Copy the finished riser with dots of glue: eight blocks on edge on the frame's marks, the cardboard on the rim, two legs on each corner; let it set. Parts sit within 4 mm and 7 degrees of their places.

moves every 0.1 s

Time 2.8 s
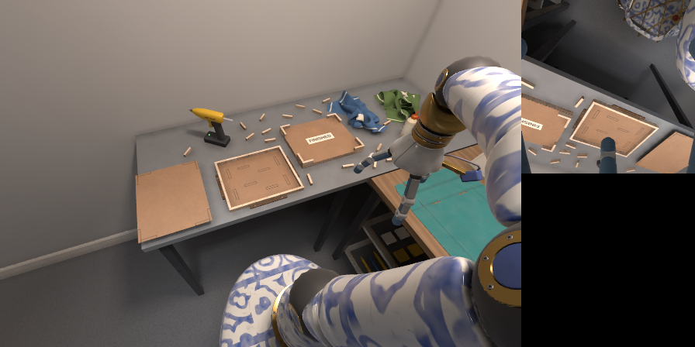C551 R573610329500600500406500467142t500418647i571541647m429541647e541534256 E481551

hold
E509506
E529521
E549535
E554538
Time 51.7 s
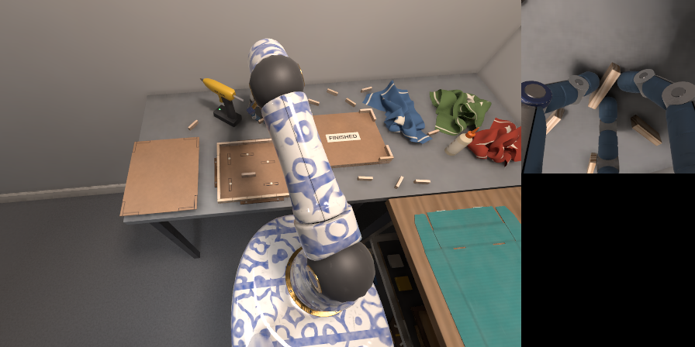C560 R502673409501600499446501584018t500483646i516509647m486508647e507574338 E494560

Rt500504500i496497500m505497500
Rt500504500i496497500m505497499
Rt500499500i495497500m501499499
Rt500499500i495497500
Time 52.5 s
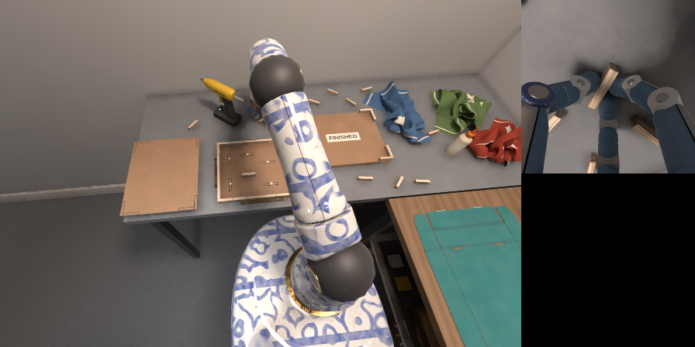C560 R502673409500600499446501584009t500483647i507505647m489506646e507574338 E494560

Rt500508497i495496496m507496497
Rm506496497
Rt500507497i496495497
Rm503496498
hold
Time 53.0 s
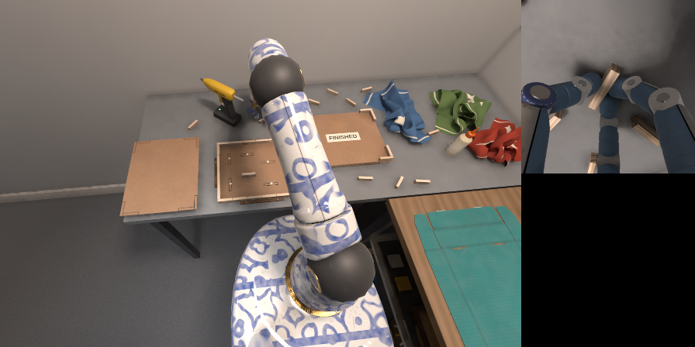C560 R502673409501600499446501584005t500485647i506505646m492505646e507574338 E494560

hold
R500487500
R500473500
R499458496500501500500i497494497
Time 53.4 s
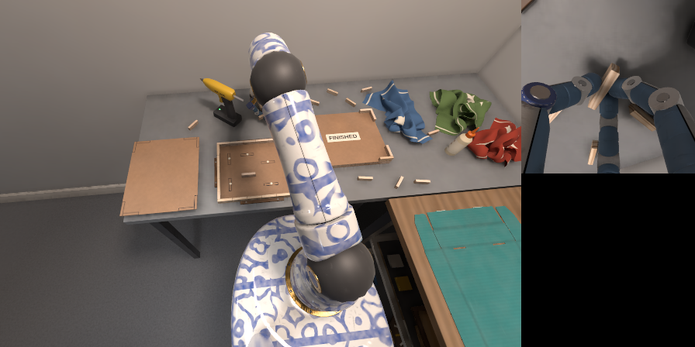C560 R502666409500600499446501584005t500485647i506505646m492505646e507571336 E494560

R497449492499503500500
R495440487499505500500e498472478
R493434483499506500500
R492435479498507499500
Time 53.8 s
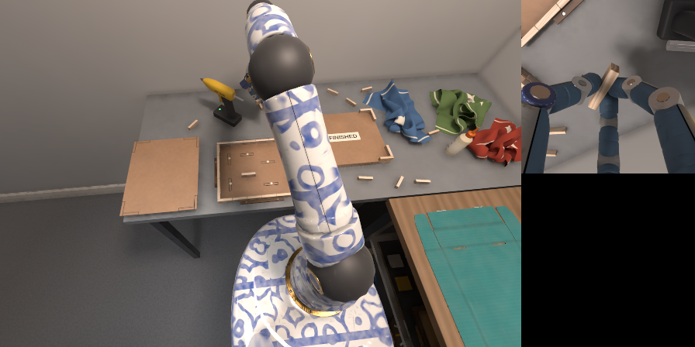C560 R500640403500600498453502588005t500485647i506505646m492505646e507559327 E494560

R492439477498508499500
R489453472498510499500
R487468466497511499500i498494498m502495498
R485490461497513499500
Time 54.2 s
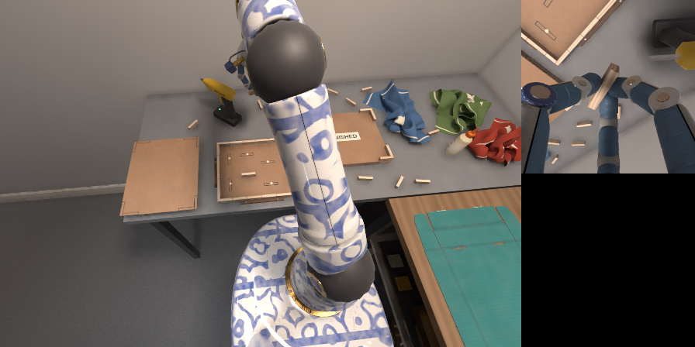C560 R495623391501600496466504594005t500485647i506504646m492505646e507548316 E494560

R485509461497514499500
R487530465497512499500
R490546472497509500500
R491558477498508500500e486506500
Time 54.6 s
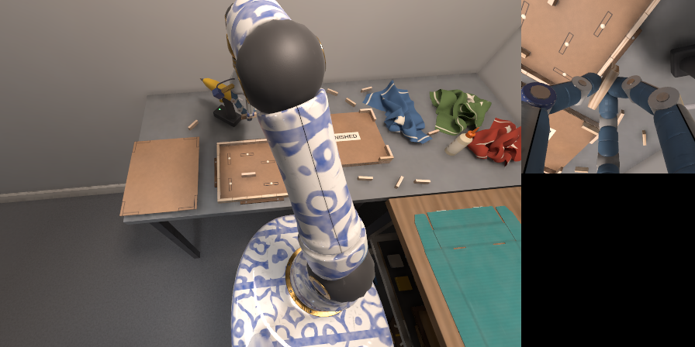C560 R490637377501600492481508598006t500485647i506504646m492505646e505544308 E494560

R492564480499507500500e483511505
R494560483499506499500
R497551488499504500500
R498538493500502500500
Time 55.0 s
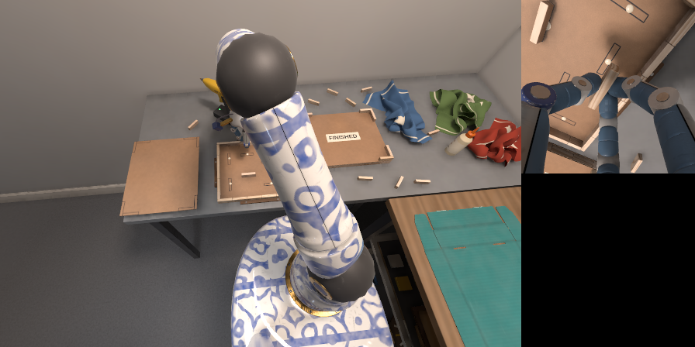C560 R488661370501600490489510599006t500485647i506504646m492505646e499549311 E494560

R499528497
R499514499
hold
hold
hold
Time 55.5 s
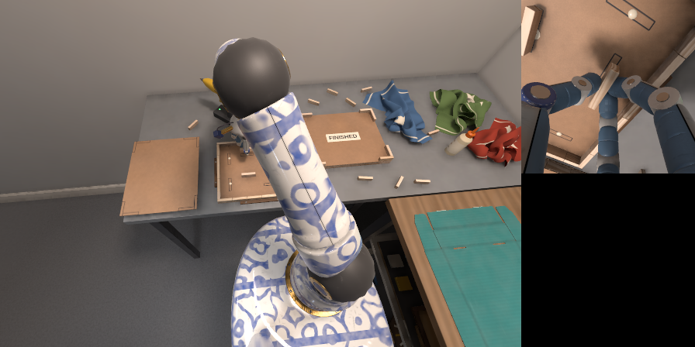C560 R488666370501600491489509599006t500485647i506504646m492505646e497552314 E494560

R500508501501501501500
R500516501501503502500
R501517501
R500513501
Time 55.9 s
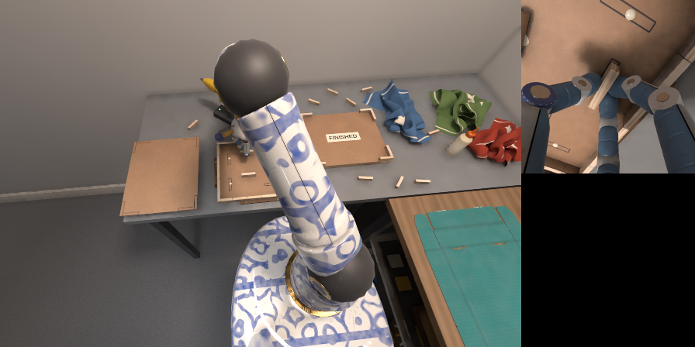C560 R488671370500600492492508599006t500485647i506504646m492505646e497554316 E494560

R500507500501500500500
Rt500506498i498496499m501496499
Rt500502499i500499500m500499500
Rt500499500i501501500m500501500
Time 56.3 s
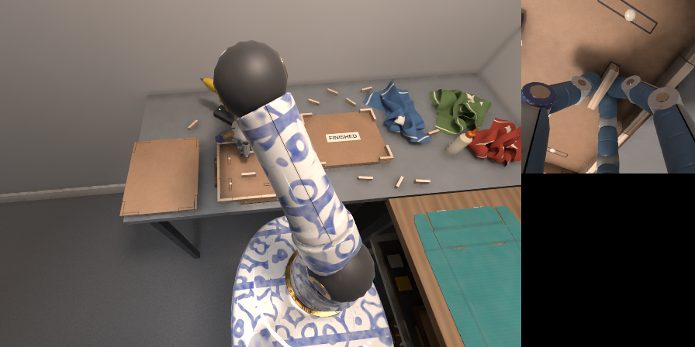C560 R488673370499600493492507599006t500484647i506504646m492505646e496555316 E494560

Ri502501500m499501500
Rt500499499i503502500m498502500
Rt500498500i503502501m497502501
Rt500494500i508504501m492504501
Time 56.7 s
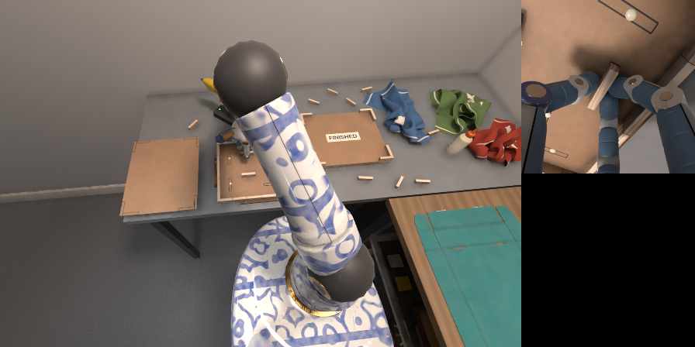C560 R488673370500600493492507599008t500482647i507505645m491506645e496555316 E494560

Rt500491500i515508502m488506502
Rt500491500i516508502m486507502
Rt500496500i515508502m487507502
Rt500502500i512506502m489506502
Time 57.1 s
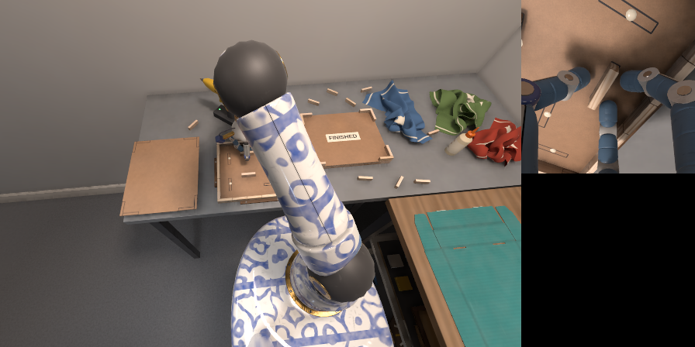C560 R488673370499600493492507599031t500473647i519511645m482511645e496555316 E494560

Rt500505500i510505502m491505502
Ri507504502
Ri505503502m494503503
Ri504502502
Ri503501502m496502503
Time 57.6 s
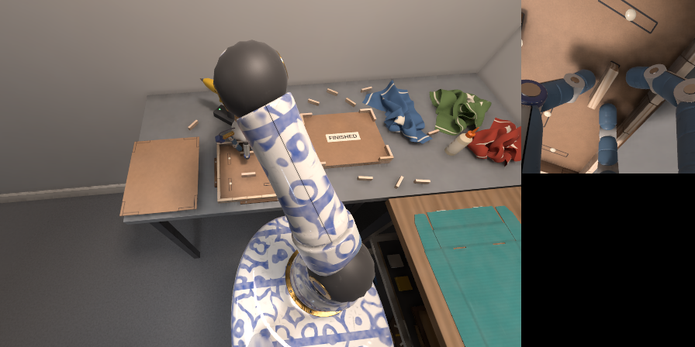C560 R488672370499600493492507599033t500478647i524513646m478512646e496554316 E494560

R500500500i501501502
R500491500i500500502m497502503
R501478501i499500502
R504464505500499500500i496498500m502499500
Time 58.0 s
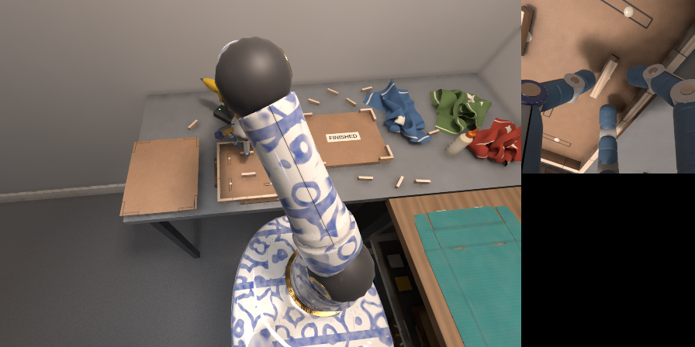C560 R488666371499600493492507599035t500478647i524513648m475514649e497552314 E494560

R509455511500498500500i495498499m505497499
R516450521500496500500i496498498m505497498
R523449528501494500500e514492499
R528456534501493500500
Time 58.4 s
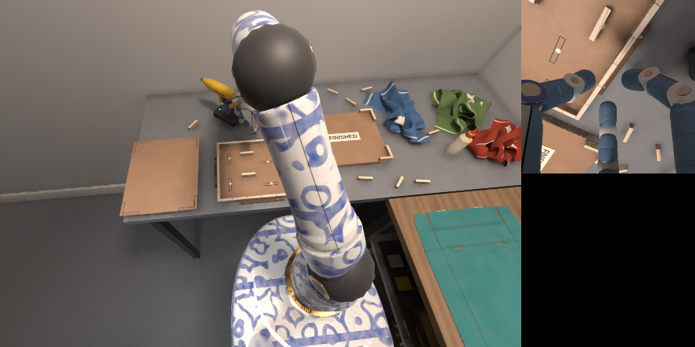C560 R495646380500600494485506599028t500478647i519511647m480511647e503547312 E494560

R530467537501493500500
R535481543502492500500
R538493546502491500500
R537509546502491500500
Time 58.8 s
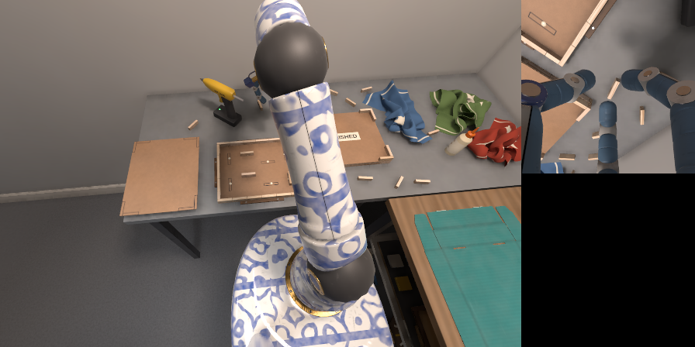C560 R509639398500600496474504596028t500478647i519511646m480511647e509552321 E494560

R534523543502492500500
R530536537502493500500
R525542531502494500500
R519536523502496500500
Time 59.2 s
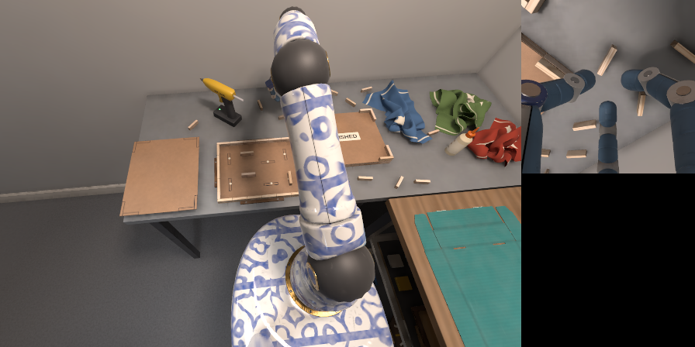C560 R521654413500600497465503593028t500478647i519511646m480511647e516566336 E494560

R512525515502497500500
R506513507
hold
hold
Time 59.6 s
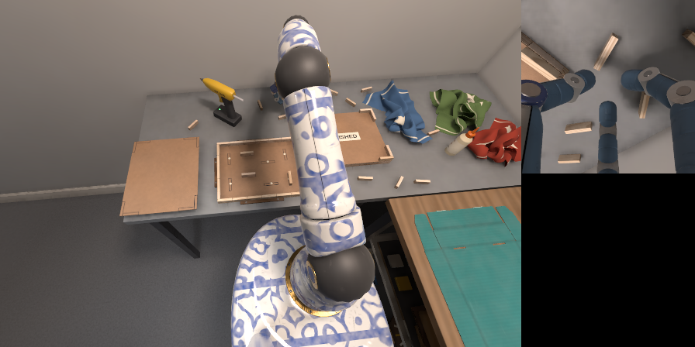C560 R524658416500600498463502593028t500478647i519511646m480511647e518571340 E494560

hold
R498510497
R496521495
R495526495
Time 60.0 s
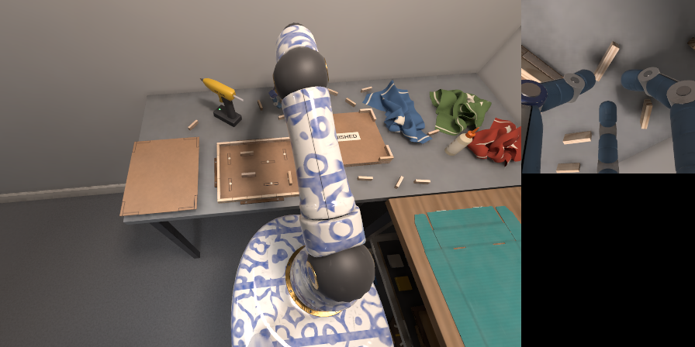C560 R523664414500600498463501593028t500478647i519511646m480511647e517572340 E494560

R496525496
R498521497
R499517499
R500510499
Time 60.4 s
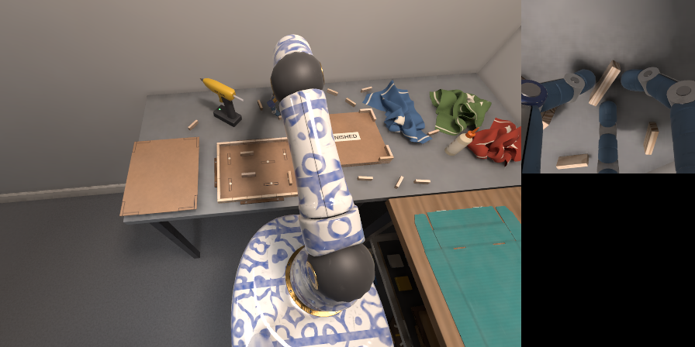C560 R522672413500600498463502593028t500478647i519511646m480511647e516575341 E494560

hold
hold
Rt500503500i498499500m503499500
Rt500505500i496498500m505498500
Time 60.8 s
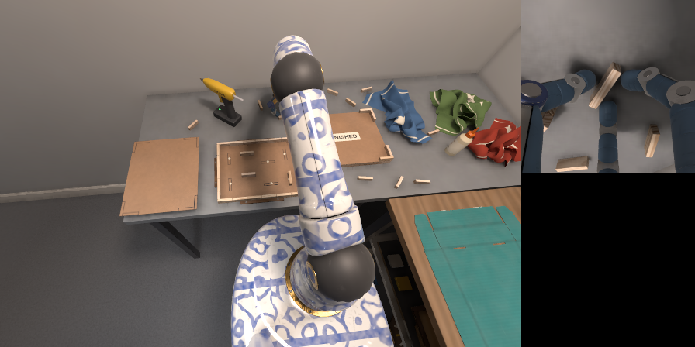C560 R522673413500600499463501593026t500480647i518511646m482511647e516575341 E494560

Rt500505500m505498500
Rt500505500i496497500m505497500
Rt500505500i496497500m505497500
Rt500505500i496497500m505497500
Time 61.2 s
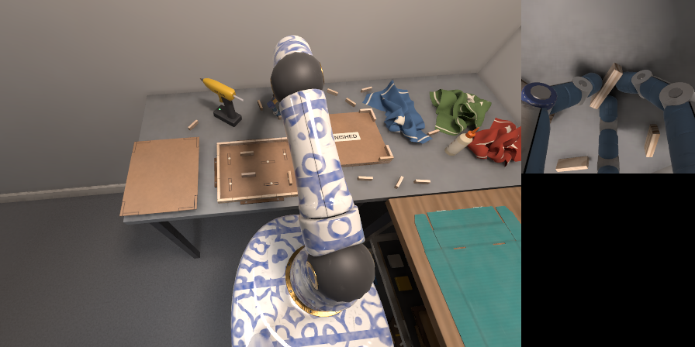C560 R522673413500600499463501593014t500485647i514508647m487508647e516575341 E494560

Rt500501500i496497500m505497500
Rt500502499i499499499m502498499
Rt500505497i495497497m505496497
Rt500508496i494496496m505495496
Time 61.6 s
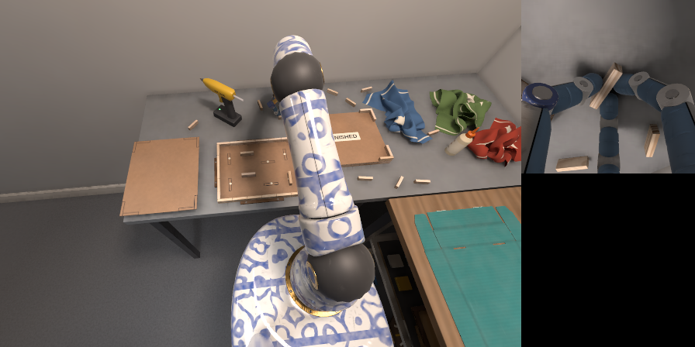C560 R522673413500600499463501593010t500486647i511507646m491507646e516575341 E494560

Rt500507497m506495496
hold
Ri499496499m502496498
Rt500507497
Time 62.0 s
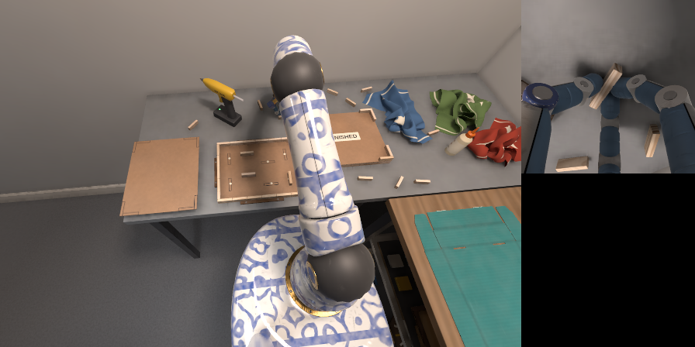C560 R522673413500600499463501593006t500486647i508507645m493506645e516575341 E494560

hold
R500498500i497497498m503496498
R500489500e496496497
R499478499
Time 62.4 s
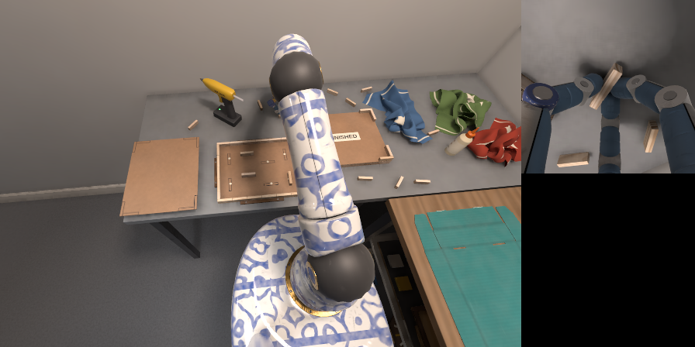C560 R522670413500600499463501593006t500486647i508507644m494507645e516574341 E494560

R496474495500497500500
R493476488500494499500
R484484477500488499500
R476491465499483499500
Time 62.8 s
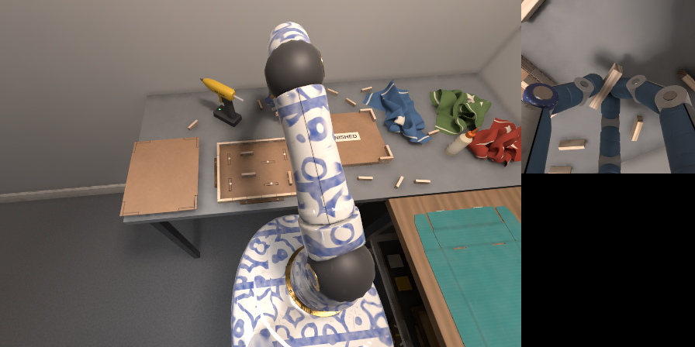C560 R517662406501600499451501587006t500486647i508507644m494507645e513566335 E494560

R470496454499477499500
R466498448498474498500
R463498445498472498500
R462498444498472498500
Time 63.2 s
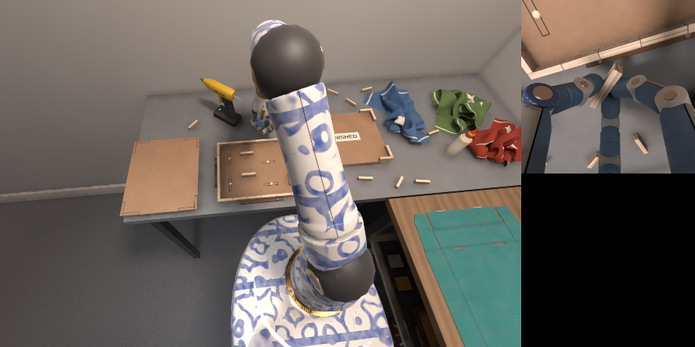C560 R503661385504600499422504563006t500486647i508507644m494507645e508552321 E494560

R463498444498472498500
R463499444498472498500
R463499444498472498500
R463498444498472499500
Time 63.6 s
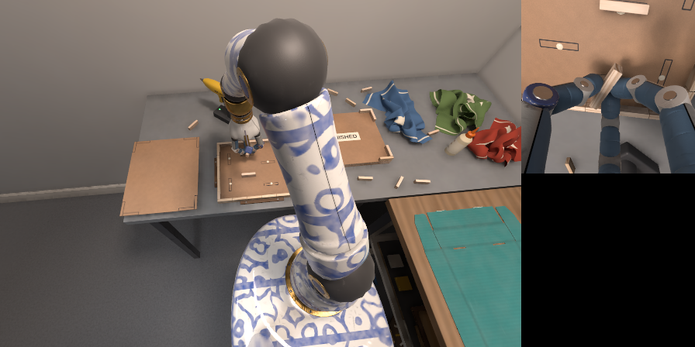C560 R488660361507600500404507527006t500486647i508507644m494507645e505543307 E494560

R465498447498473499500
R468499451498475498500
R474504462499481499500
R482509473499487499500e491500490
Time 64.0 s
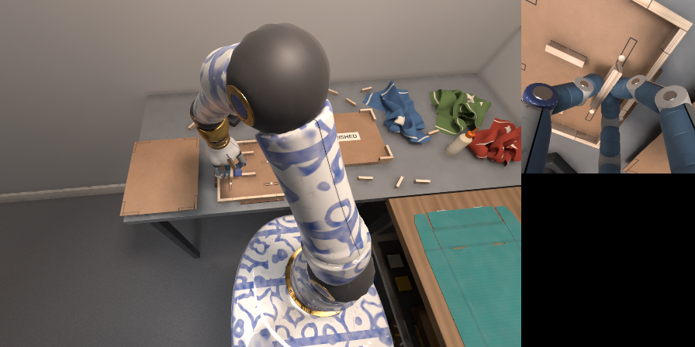C560 R476661343509600501401509495006t500486647i508507644m494507645e504539298 E494560

R490515485499492500500e489505498
R495517493499496500500
R499512498
R500504499
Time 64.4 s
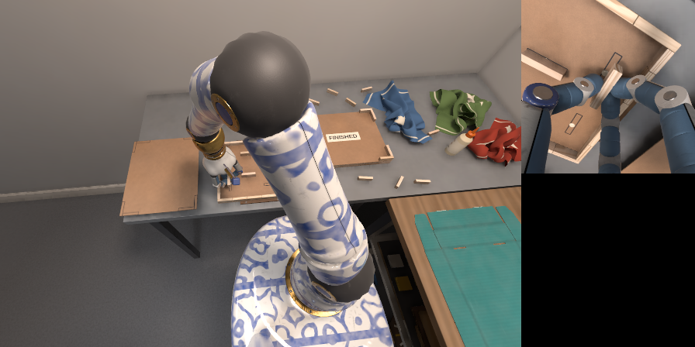C560 R474666339509600501401509489006t500486647i508507644m494507645e500541298 E494560

hold
hold
R500508501500500499500
R501515501499499499500
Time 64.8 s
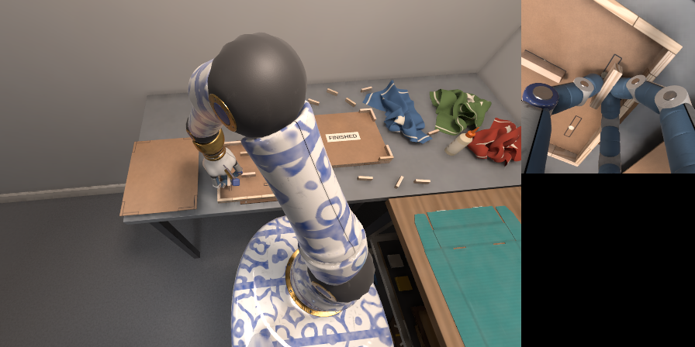C560 R474668340510600500401510489006t500486647i508507644m494506645e499542298 E494560

R501516500499499499500
R501512500
R500507500
Rt500505498i499497499m502497499
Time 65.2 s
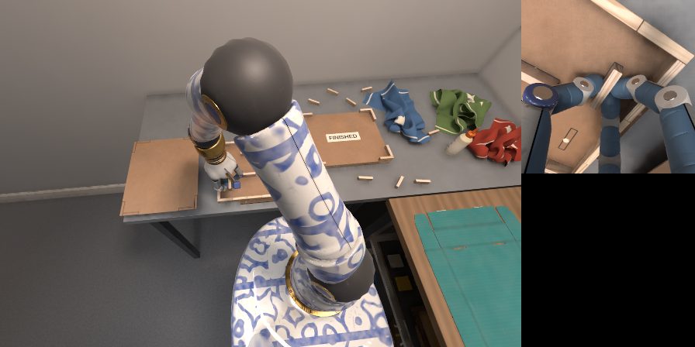C560 R474672340511599500401510488006t500486647i508507644m494506645e496545301 E494560

Rt500502500i499499500m501499500
Rt500499500i501500500m499500500
Rt500499500i501501500m499501500
Rt500498499i502501500m498501500
Rt500498499i503501500m497501500
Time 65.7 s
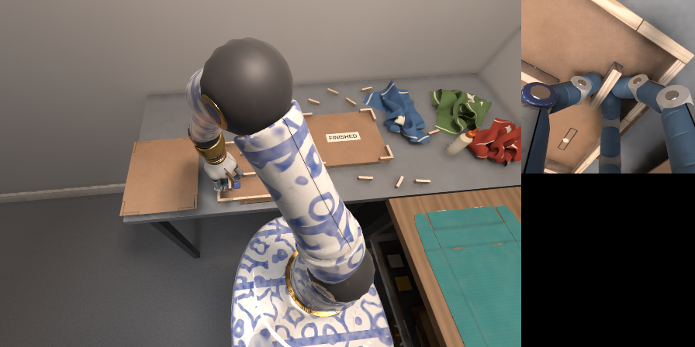C560 R474672340510599500401510488009t500484647i509508645m493507645e496545301 E494560

Rt500494499i506503500m492503500
Rt500494500i508503501m488505501
Rm487505502
Ri505502502m488504502
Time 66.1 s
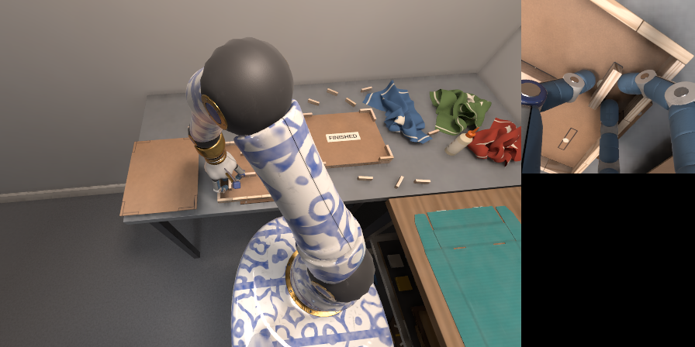C560 R474672340510599500401510488024t500478647i516510645m483511645e496545301 E494560

Ri504501502m490503502
Ri504501502
Rm494502503
Ri504501502
hold
R500500500i504501502m496501503
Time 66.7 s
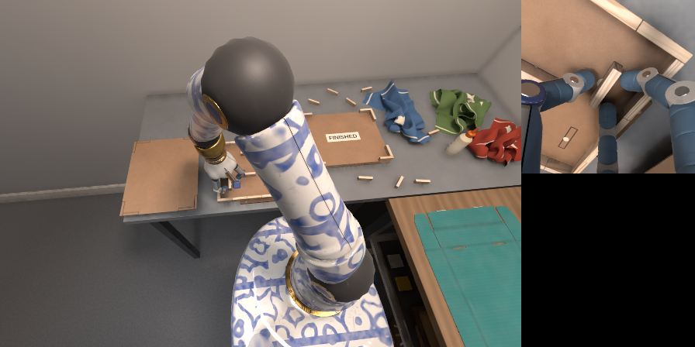C560 R474672340510599500401510488029t500478647i518510647m479512646e496544301 E494560

R501490500i504501501m497501502
R502479500500501500500
R508471503500504500500i499500500m502500500
R516470507500508500500i498500499m504499499
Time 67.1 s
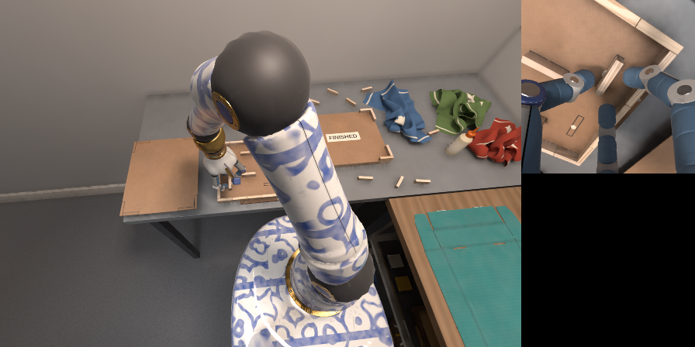C560 R475665340510599500401510491033t500478647i522511648m476512648e501541298 E494560

R531474513501515500500m505499499
R544478518501522501500
R555481521501526501500m502499499
R562484522501528500500
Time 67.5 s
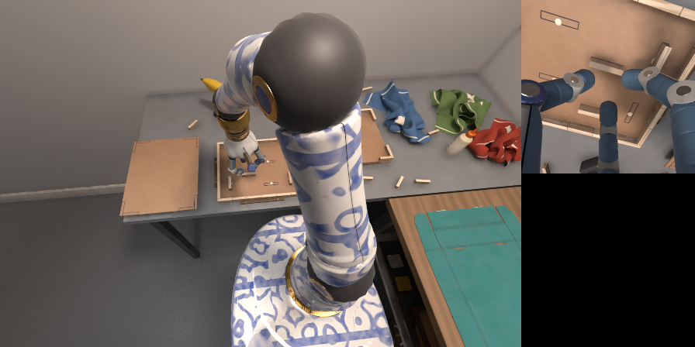C560 R492655347508600498402509519029t500478647i519511647m481512647e511536295 E494560

R565487520501528500500
R566490517501528501500
R568494514501527501500
R569496510502527500500e514499504
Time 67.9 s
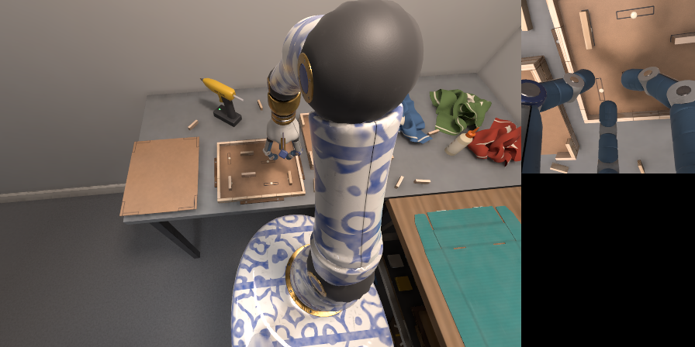C560 R519651354505600497418506556028t500478647i519511647m481511646e521534296 E494560

R570497505502527500500
R569499499501527500500
R570502495501527500500
R569504492501528500500
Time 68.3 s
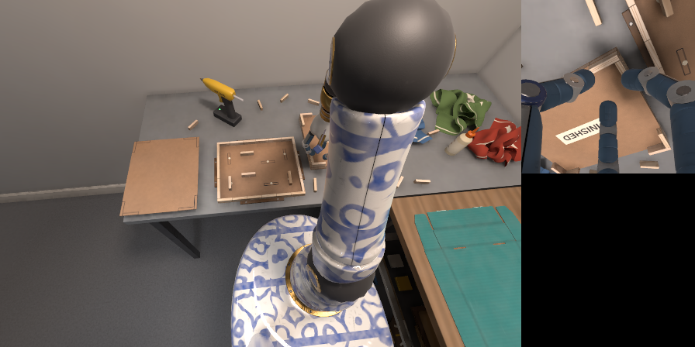C560 R548650354503600497446504584028t500478647i519511647m481511646e528534299 E494560

R568507489501529500500
R566511487501529500500
R561514487502527500500
R554514488502524500500e517512522
